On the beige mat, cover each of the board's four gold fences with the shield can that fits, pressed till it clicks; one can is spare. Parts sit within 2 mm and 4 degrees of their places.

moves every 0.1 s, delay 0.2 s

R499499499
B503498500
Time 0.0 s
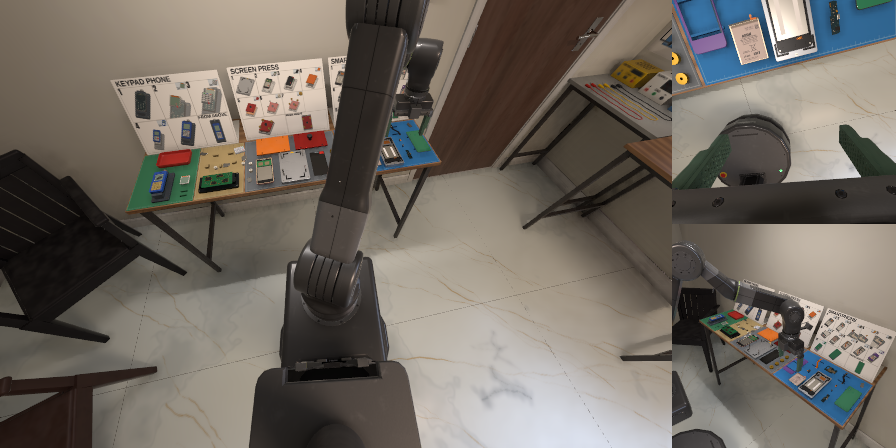C558 R558627424500600500600500506110e516524354

B511493500
B522485500
B532478500
B540473500
B546469501
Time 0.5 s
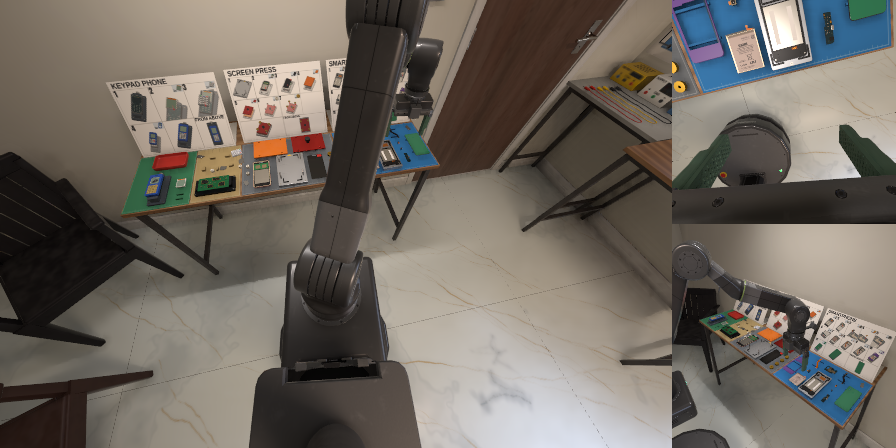C558 R558627425500600500600500506110e517524355

B549467501
B550466500
B549467500
B546469501
B539473501
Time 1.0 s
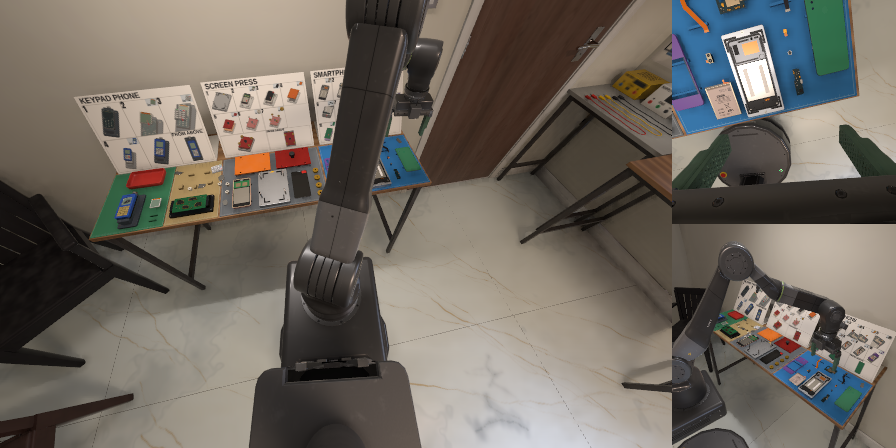C558 R558627424500600500600500506110e516524354

B531479500
B522486500
B511493500
hold
hold
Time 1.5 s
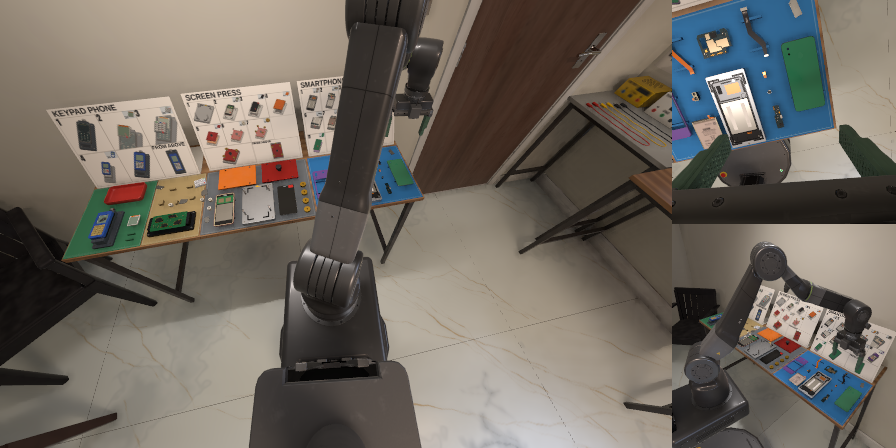C558 R558627424500600500600500506110e516524353

hold
hold
R501500511500497500460
R503500524500493500460
R505503538500489500460
